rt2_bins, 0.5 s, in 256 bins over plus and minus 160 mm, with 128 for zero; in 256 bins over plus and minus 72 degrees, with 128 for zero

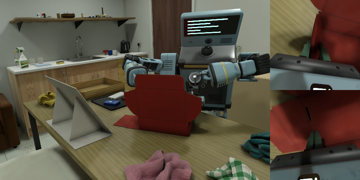R 605 -279 15, 1 -1 -100, 11 99 -1, 3. L 604 -50 47, 56 -6 -83, -7 -100 3, 27. Base. Camera 1561 56 475, -90 -35 -27, -35 93 -6

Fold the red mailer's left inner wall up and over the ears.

0 128 128 128 128 128 128 255 128 128 128 128 128 128 215 128 128 128
